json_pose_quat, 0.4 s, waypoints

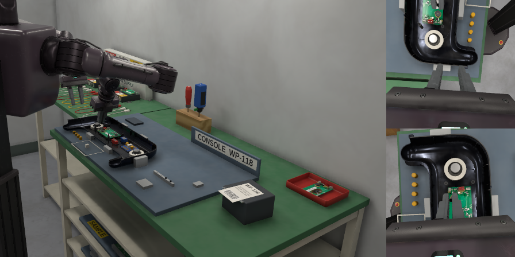R 453 -95 85, 23 35 -91, 83 -56 0, 6. L 509 54 130, -20 -28 -94, -81 59 0, 30. Base. Camera -1024 -943 664, 90 26 -34, 29 -95 4
{"right": {"position": [0.453, -0.095, 0.085], "rotation": [0.101, -0.861, -0.460, -0.190], "gripper": 0.006}, "left": {"position": [0.509, 0.054, 0.130], "rotation": [0.156, 0.446, -0.878, 0.079], "gripper": 0.030}, "base": [0.000, 0.000, 0.000]}

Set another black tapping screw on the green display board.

{"right": {"position": [0.461, -0.082, 0.057], "rotation": [0.098, -0.869, -0.445, -0.191], "gripper": 0.000}, "left": {"position": [0.509, 0.053, 0.131]}}
